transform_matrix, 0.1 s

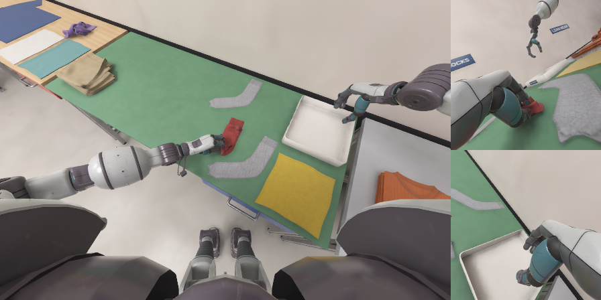R 535 -480 1026, 1 0 -100, 100 1 1, 55, tips 21 20 153, 30 96 155, 6 96 154. L 476 27 830, 29 -58 -76, -35 68 -65, 3, tips 23 -49 151, 30 -71 153, 6 -74 153. Base. Head 0 63. Camera 111 0 1514, 45 0 -89, 0 -100 0
right matrix: -0.009 1.000 0.007 0.535 1.000 0.009 0.002 -0.480 0.002 0.007 -1.000 1.026; gripper: 0.055; thumb: 0.021 0.020 0.153; index: 0.030 0.096 0.155; middle: 0.006 0.096 0.154
left matrix: -0.890 -0.352 0.288 0.476 -0.455 0.678 -0.578 0.027 0.008 -0.646 -0.764 0.830; gripper: 0.003; thumb: 0.023 -0.049 0.151; index: 0.030 -0.071 0.153; middle: 0.006 -0.074 0.153
base: 0.000 0.000 0.000
head: 0.001 1.099

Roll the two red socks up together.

right gripper: 0.056; middle: 0.006 0.097 0.154
left matrix: -0.890 -0.353 0.288 0.476 -0.455 0.678 -0.577 0.027 0.008 -0.645 -0.764 0.829; gripper: 0.000; thumb: 0.023 -0.054 0.150; index: 0.029 -0.066 0.152; middle: 0.006 -0.073 0.153
